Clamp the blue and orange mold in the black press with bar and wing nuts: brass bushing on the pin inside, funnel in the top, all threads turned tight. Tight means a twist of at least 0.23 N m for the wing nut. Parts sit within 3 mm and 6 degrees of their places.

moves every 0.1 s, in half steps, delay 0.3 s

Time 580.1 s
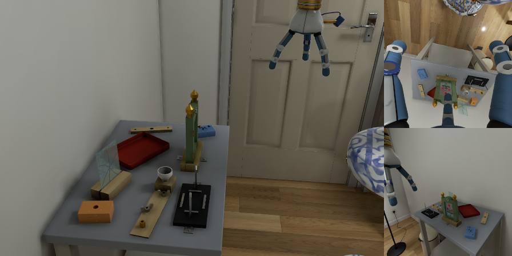C527 R575574495500600500460500409142t500418647i571541647m429541647e650494468

hold
B502501500
B507505500
B515510500
B523515500
B529520500
B535524500
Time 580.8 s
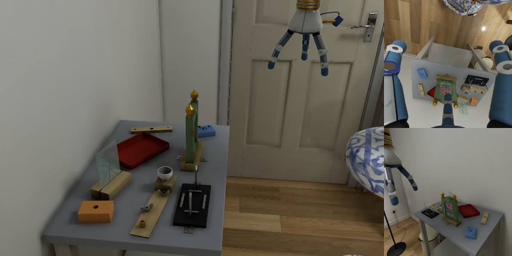C527 R574574495500600500460500409142t500418647i571541647m429541647e649494468

B540527500
B544530500
B547532500
B547532500
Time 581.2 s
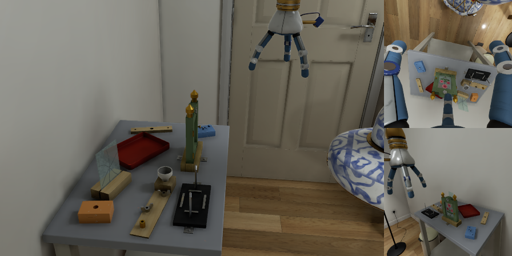C527 R558574492500600500460500409142t500418647i571541647m429541647e635494466

B547532500
B546531500
B544529500
B540527500
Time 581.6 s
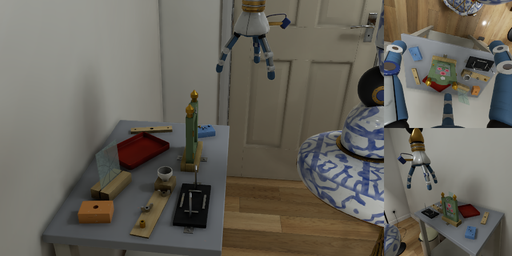C527 R535574488500600500460500409142t500418647i571541647m429541647e613494462

B534523500
B528519500
B521515501
B515510500
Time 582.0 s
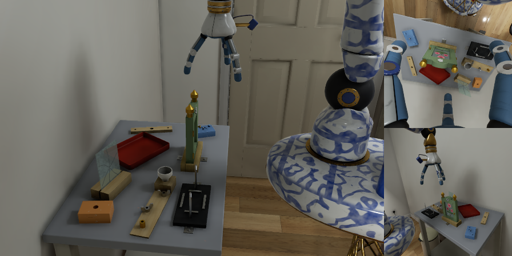C527 R514574485500600500460500409142t500418647i571541647m429541647e591494458

B507505500
hold
hold
hold
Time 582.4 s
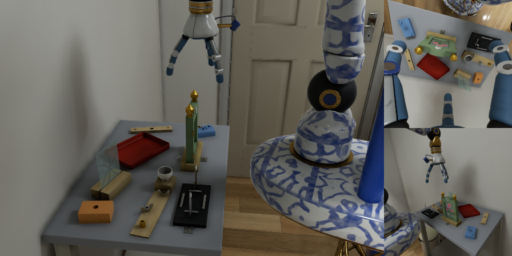C527 R504574483501600500460500409142t500418647i571541647m429541647e580494456

hold
R500492504500498500500t500504500i496498500m504498500
R501486512500494500500t500510500i492495500m508495500
R504490526500490500500t500512500i490494500m510494500
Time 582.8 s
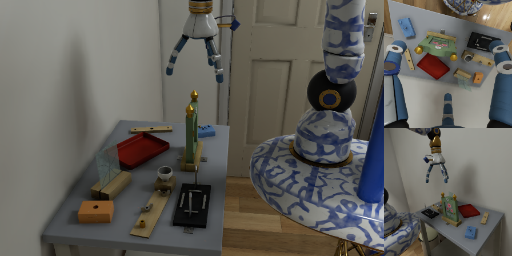C527 R504574483500600500460500409142t500418647i571541647m429541647e579494456

R504500541500484500500t500510500i491495500m509495500
R504514554500478500500t500507500i491495500m509495500
R506526566500472500500t500505500i491495500m509495500
R507536578500468500500t500505500i491495500m509495500
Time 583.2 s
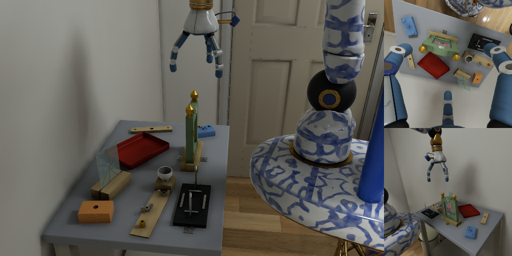C527 R505572486500600500465500406126t500429647i562535647m438535647e579494456

R507540582502466501500t500506500i491495500m509495500
R508544585502466501500t500507500i491495500m509495500
R509548583502466501500t500508500i497498500m503498500
R508552580502466501500t500508500i496498500m504498500
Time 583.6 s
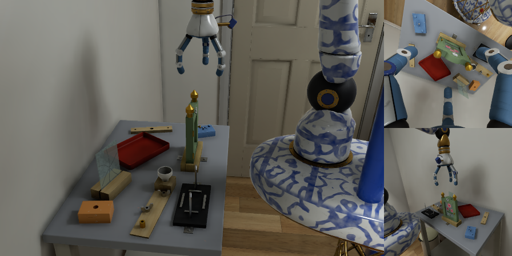C527 R506578501501600499485499401105t500436647i551530647m449530647e574494460

R506556575502468501500t500508500i497498500m503498500
R506564560502476501500t500499500i495497500m505497500
R505572542502482501500t500512499i479488496m521488496
R504582526502488501500t500501500i499500500m501500500
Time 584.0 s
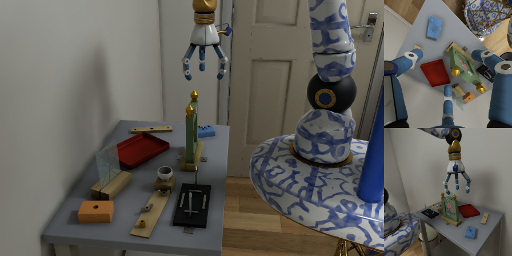C527 R508588518500600499509499400089t500446647i545526647m455526647e566496467

R501592518502492501500i502501500m498501500
R501594513502494501500t500498500i510505501m490505501
R501594513502494501500
R501592513502496501500
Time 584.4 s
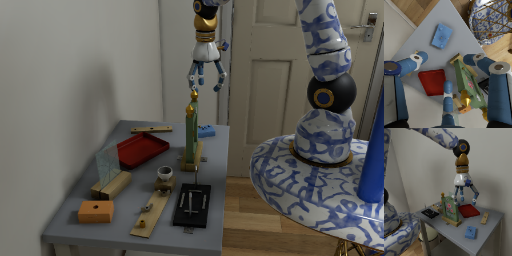C527 R509604526500600499522499402070t500452647i535520646m465520646e559500475

R501588512500496500500i501501500m499501500
R502572510500496500500
R501558507
R501542503502498501500
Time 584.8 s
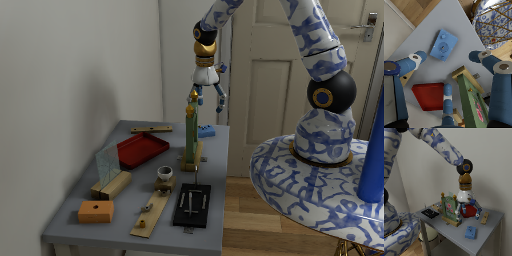C527 R509624529500600499525499403081t500451647i542524647m458524647e551506483

R500526500
R500512500
hold
hold
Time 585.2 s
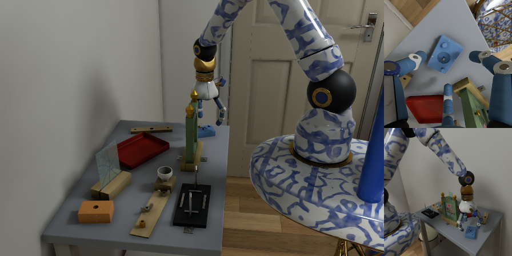C527 R509635530500600500527499404081t500451647i542524647m458524647e546511490

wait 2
R500510500
R500520500499500502500
R500528500
R500530500
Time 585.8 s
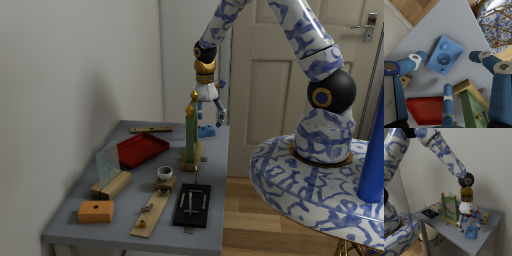C527 R509636530500600500527500404081t500451647i542524647m458524647e545512490

R500526500
R501520498
R501512498
hold
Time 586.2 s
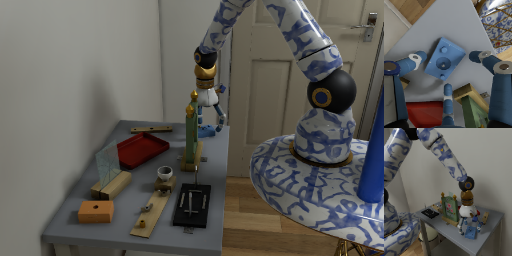C527 R509641530499600499527500404081t500451647i542524647m458524647e543514493

hold
Rt500503500i498499500m502499500
Rt500508500i493496500m507496500
Rt500512500i490494500m510494500
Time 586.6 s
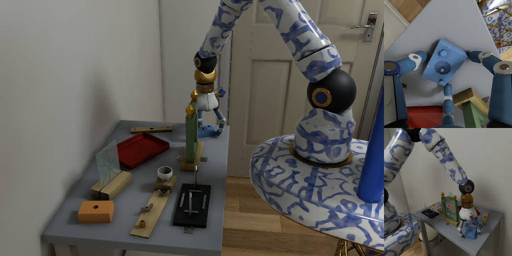C527 R509644530499600499527500404081t500451647i542524647m458524647e542516494

Rt500512500i490494500m510494500
Rt500503499i497498499m503498499
Rt500505498i493496498m507496498
Rt500508497i490493497m510493497
hold
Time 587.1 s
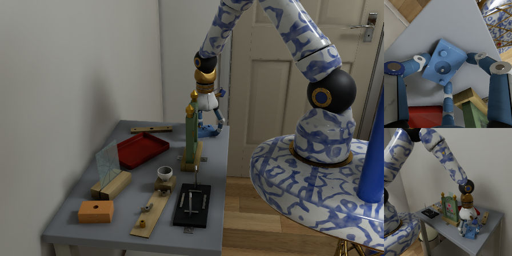C527 R509644530499600500527500404066t500459647i536521647m464521647e542516494

Rt500511498i489493498m511493498
hold
Ri490493498m510493498
R502496501t500510498
R502486501
R500470500
R499444497e516472470
R500422496500502500500i491492497m509492497
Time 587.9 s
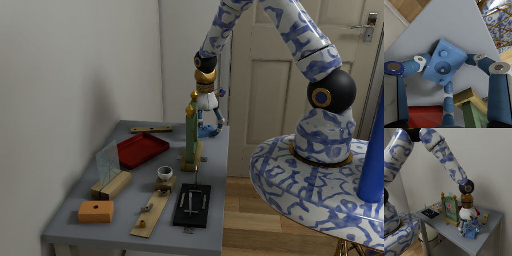C527 R509644530499600499527500404063t500460646i534520646m466520646e542516494

R499404488500508500500
R497394481500512500500
R496388474500514500500
R497386472499516497500
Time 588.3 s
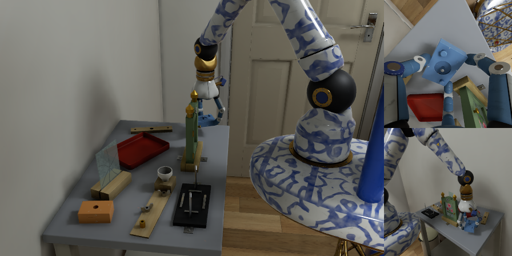C527 R509632529499600500526500403063t500460646i534520646m466520646e546510489

R497388472499516497500
R497388472498518499500
R496398465498522499500i492491498m508491498
R494406454500528500500
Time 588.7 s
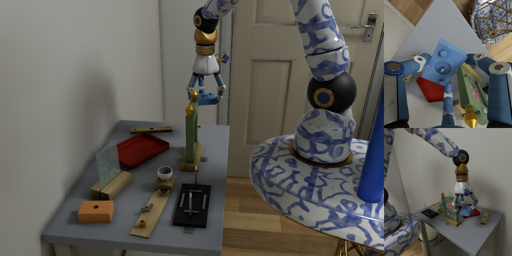C527 R508608524500600500516500401063t500459646i534520646m466520646e556501477

R490432430500540500500
R488452409498554499500
R488474394498562499500
R486488389498566499500
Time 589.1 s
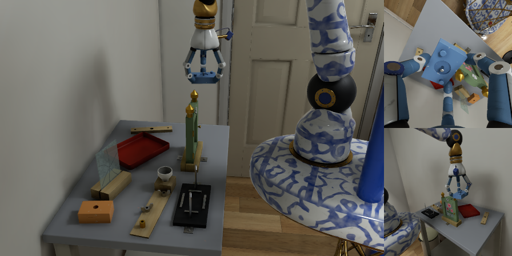C527 R507588516499600500498500400063t500459647i534519646m466519646e565497468

R487496387498566499500
R485498386498568499500
R488500385498568499500
R489504388498566499500
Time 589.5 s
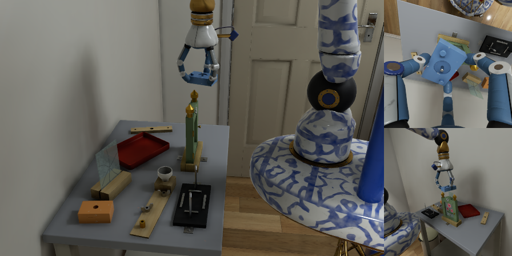C527 R505583494500600501455500411063t500459647i534519646m466519646e573494460

R487514396497562501500
R487526407497554501500
R489552416497550501500
R492574424498544499500
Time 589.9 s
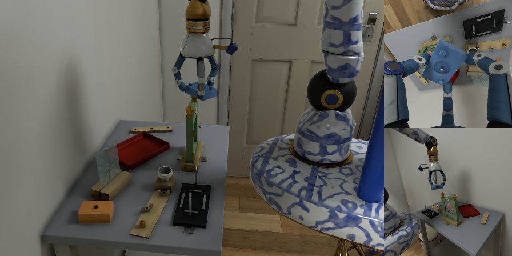C527 R502584471500600501419501442063t500459647i534519646m466519646e577494456

R492588431498542499500
R491590432500540500500
R491592432499540502500
R493594433499538502500
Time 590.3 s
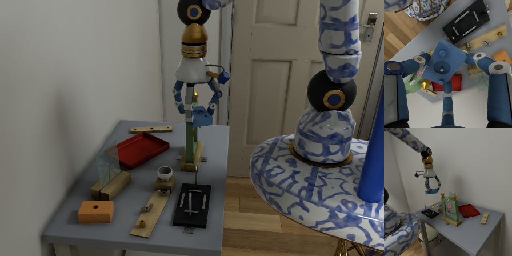C527 R500596454501600501404501473063t500459647i534519646m466519646e573494455

R494600445497532501500i493492498m507491498
R496602459497524501500
R496596474497516501500
R498582486499510502500
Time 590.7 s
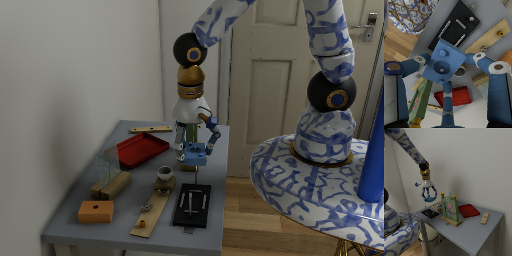C527 R498615440501600501400501501063t500459647i534519646m466519646e559497454

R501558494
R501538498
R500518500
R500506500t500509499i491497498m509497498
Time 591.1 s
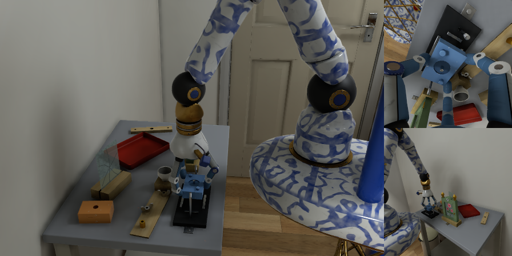C527 R498634435500600500401500512064t500458647i534519646m466519646e543504451

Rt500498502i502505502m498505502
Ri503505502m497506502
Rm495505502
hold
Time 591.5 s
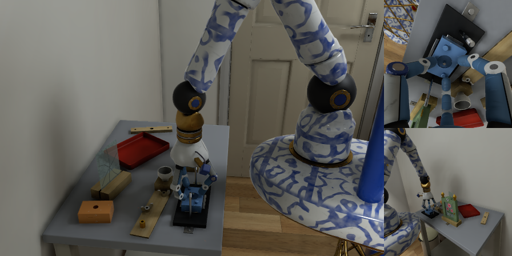C527 R498637435500600500401500511041t500470645i525512644m474512644e539506450

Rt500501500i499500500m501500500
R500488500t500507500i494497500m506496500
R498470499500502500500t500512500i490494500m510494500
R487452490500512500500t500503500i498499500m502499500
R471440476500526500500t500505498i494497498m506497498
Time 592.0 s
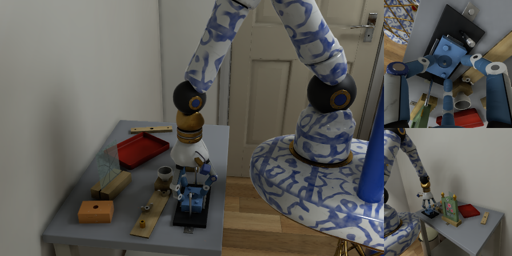C527 R498637435500600500401500511052t500466647i529517646m470517647e540506450

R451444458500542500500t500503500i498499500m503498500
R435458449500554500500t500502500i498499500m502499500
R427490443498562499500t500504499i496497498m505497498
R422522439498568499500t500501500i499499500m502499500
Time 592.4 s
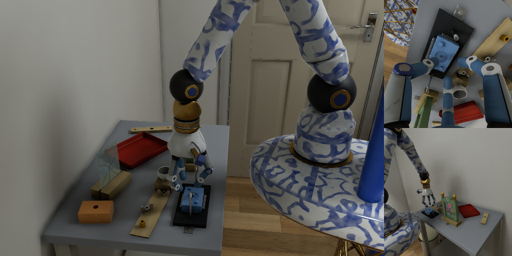C527 R495628433500600500402500520037t500474646i523513646m477514646e545503450

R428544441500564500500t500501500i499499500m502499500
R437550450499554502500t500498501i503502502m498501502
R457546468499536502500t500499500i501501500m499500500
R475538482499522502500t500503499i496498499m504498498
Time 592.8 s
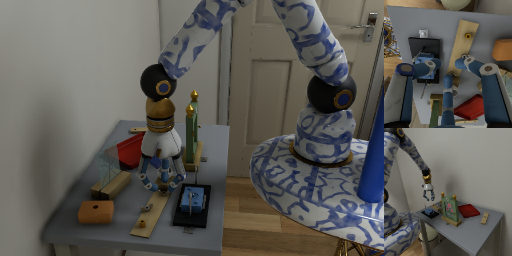C527 R480625421501600500420501559027t500478646i519511645m481511645e537508443

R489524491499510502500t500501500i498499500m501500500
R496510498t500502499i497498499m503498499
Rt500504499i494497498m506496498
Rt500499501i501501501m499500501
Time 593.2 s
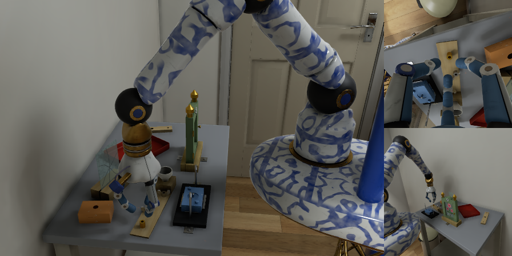C527 R471634414501600500440501580029t500478646i520512646m481511646e527518436

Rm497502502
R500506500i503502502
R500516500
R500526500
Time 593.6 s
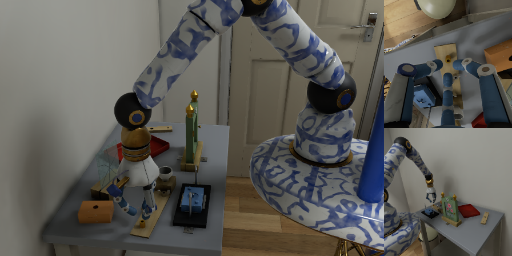C527 R470636413500600500441501581020t500481645i515509645m485508645e527518435

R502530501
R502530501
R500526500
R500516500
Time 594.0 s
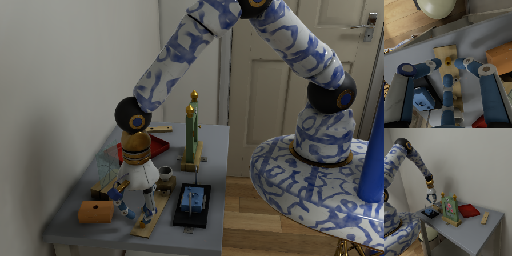C527 R470639413500600500441500581027t500478647i519511647m481511647e525520435

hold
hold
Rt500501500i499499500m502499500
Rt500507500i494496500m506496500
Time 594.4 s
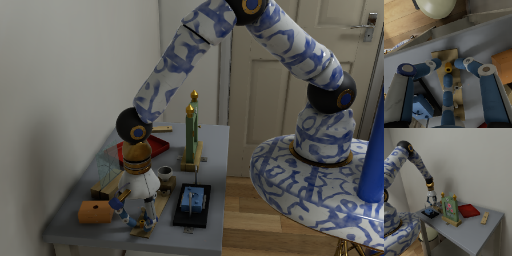C527 R470644413500600500441500581027t500478647i519511647m481511647e523523434

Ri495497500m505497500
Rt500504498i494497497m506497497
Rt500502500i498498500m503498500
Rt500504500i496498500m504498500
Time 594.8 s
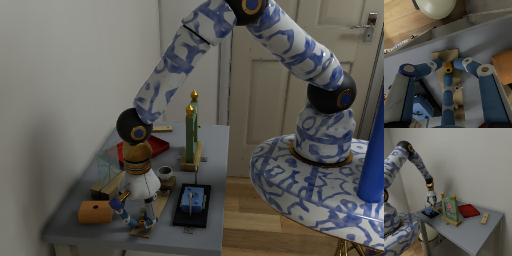C527 R470644413500600500441500581021t500482647i516509647m484509647e523523434

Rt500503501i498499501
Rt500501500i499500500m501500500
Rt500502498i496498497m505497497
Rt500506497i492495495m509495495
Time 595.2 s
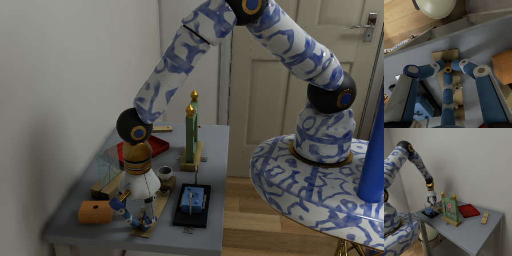C527 R470644413500600500441500581011t500486647i512507647m488507647e523523434

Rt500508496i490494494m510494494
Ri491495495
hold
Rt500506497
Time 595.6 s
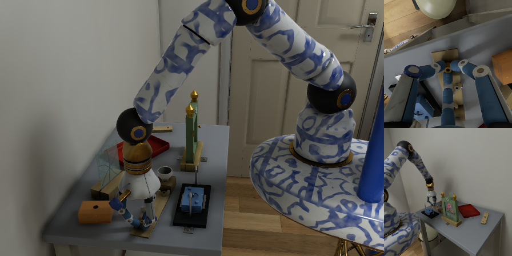C527 R470644413500600500441500581009t500487646i511506645m490506646e523523434

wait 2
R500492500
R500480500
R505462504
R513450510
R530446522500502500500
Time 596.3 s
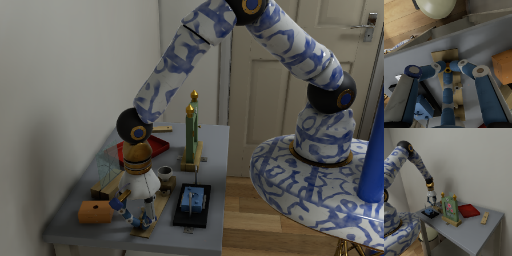C527 R470644413500600500441500581008t500488646i511506645m490506646e523522434

R550450535
R567456547500502500500
R577460554501504498500
R579474555
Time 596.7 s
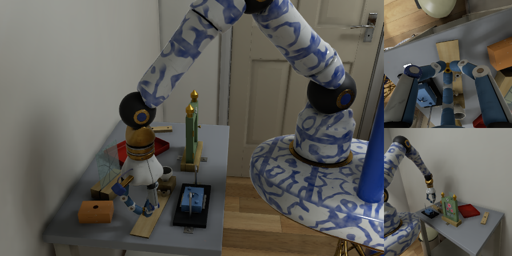C527 R473635416500600500441500581008t500488646i511506645m490506646e529516437

R574490550501504498500
R562512543
R550530535501502498500
R535536524
